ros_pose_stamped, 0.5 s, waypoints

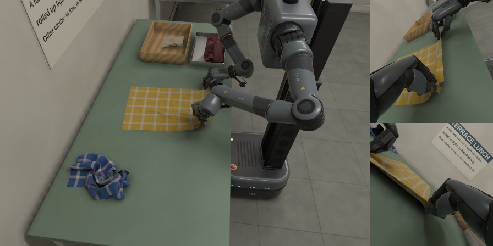R 359 23 38, 54 0 -84, 84 13 53, 0, tips 16 38 124, 24 49 124, 6 48 125, -14 43 56. L 370 257 38, -6 -6 -100, -46 89 -3, 0, tips 16 -37 124, 24 -52 125, 6 -51 126, -14 -43 56. Base. Camera 391 1151 963, 5 -68 -73, -100 -8 1
right_pose: {position: {x: 0.3595, y: 0.0225, z: 0.0385}, orientation: {x: 0.634, y: 0.721, z: 0.183, w: 0.210}}
right_gripper: {position: 0.0000}
right_thumb: {thumb_x: 0.0158, thumb_y: 0.0376, thumb_z: 0.1243}
right_index: {index_x: 0.0236, index_y: 0.0490, index_z: 0.1245}
right_middle: {middle_x: 0.0056, middle_y: 0.0485, middle_z: 0.1250}
right_ring: {ring_x: -0.0135, ring_y: 0.0427, ring_z: 0.0564}
left_pose: {position: {x: 0.3702, y: 0.2574, z: 0.0379}, orientation: {x: 0.238, y: -0.970, z: 0.022, w: 0.037}}
left_gripper: {position: 0.0000}
left_thumb: {thumb_x: 0.0161, thumb_y: -0.0370, thumb_z: 0.1245}
left_index: {index_x: 0.0239, index_y: -0.0523, index_z: 0.1249}
left_middle: {middle_x: 0.0056, middle_y: -0.0509, middle_z: 0.1258}
left_ring: {ring_x: -0.0136, ring_y: -0.0428, ring_z: 0.0561}
base: {forward: 0.0000, left: 0.0000, turn_left: 0.000}

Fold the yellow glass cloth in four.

right_pose: {position: {x: 0.3432, y: 0.0230, z: 0.0322}, orientation: {x: 0.633, y: 0.721, z: 0.184, w: 0.210}}
right_gripper: {position: 0.0002}
right_thumb: {thumb_x: 0.0192, thumb_y: 0.0601, thumb_z: 0.1155}
right_index: {index_x: 0.0228, index_y: 0.0378, index_z: 0.1199}
right_middle: {middle_x: 0.0056, middle_y: 0.0385, middle_z: 0.1194}
right_ring: {ring_x: -0.0133, ring_y: 0.0419, ring_z: 0.0571}
left_pose: {position: {x: 0.3581, y: 0.2578, z: 0.0315}, orientation: {x: 0.211, y: -0.977, z: 0.008, w: 0.030}}
left_thumb: {thumb_x: 0.0184, thumb_y: -0.0569, thumb_z: 0.1177}
left_index: {index_x: 0.0230, index_y: -0.0432, index_z: 0.1213}
left_middle: {middle_x: 0.0056, middle_y: -0.0404, middle_z: 0.1205}
left_ring: {ring_x: -0.0134, ring_y: -0.0424, ring_z: 0.0563}
